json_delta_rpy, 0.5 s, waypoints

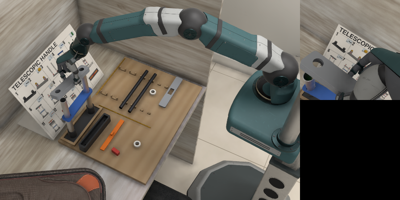R 719 332 310, -21 19 -96, 98 6 -20, 23, tips 15 20 124, 15 71 125, 6 45 63. Base. Camera -82 989 1456, 34 -51 -79, -83 -56 1

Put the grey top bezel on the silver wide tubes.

{"arm": {"position": {"x": -2.6, "y": 1.6, "z": -8.5}, "rotation": {"roll": 0.1, "pitch": 0.0, "yaw": -0.2}, "grip": 0.09, "thumb": {"thumb_x": 0.9, "thumb_y": 14.3, "thumb_z": -2.8}, "index": {"index_x": 1.9, "index_y": -13.1, "index_z": -2.8}, "middle": {"middle_x": 0.0, "middle_y": 0.0, "middle_z": -0.1}}, "base": {"forward": -0.1, "left": 0.0, "turn_left": 0.0}}
